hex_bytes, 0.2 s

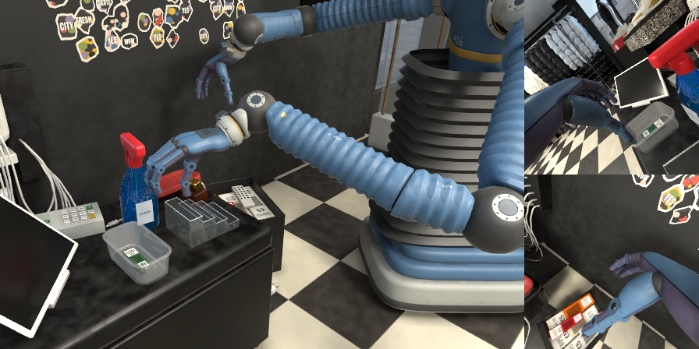R -130 425 1324, -6 98 -19, -76 8 64, 116, tips 15 -25 140, 22 108 142, 6 108 142, -10 109 138. L -168 442 782, -43 88 -18, 71 46 54, 68, tips 14 0 143, 23 -83 142, 6 -83 142, -11 -84 137. Camera 1045, 2 46 89, 100 -4 0

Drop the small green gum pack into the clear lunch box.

7FF80080080080080000080080080080080080080080080080080080080080A7EC80080080069F800800800800800800800800800800800800
